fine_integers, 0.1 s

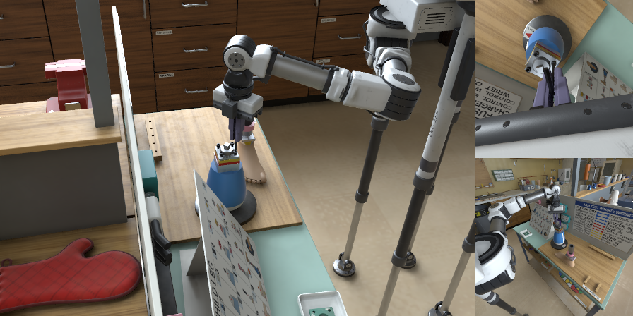R 719 205 1064, 1 -1 -100, -70 72 -1, 4. Base. Camera 988 1281 1865, -19 -76 -62, -97 23 3
71925,20515,106370,-11809,29048,-123,436,0,0,0

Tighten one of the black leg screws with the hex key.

71926,20532,106179,-3759,31165,-156,18,3,0,1
